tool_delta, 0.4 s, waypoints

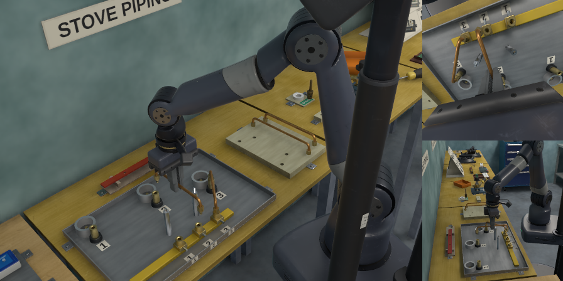R -119 733 837, 0 100 0, -72 0 -69, 5. Base. Camera 842, -3 59 81, 100 5 0

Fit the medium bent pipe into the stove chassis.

R500512530500500500495 B500500500
